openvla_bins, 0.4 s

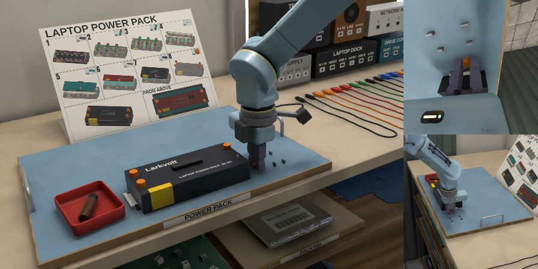R 111 55 782, 7 91 41, 45 34 -83, 14. Base. Camera 416, -6 -91 -42

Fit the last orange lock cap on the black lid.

117 101 111 128 128 128 0 128 128 128
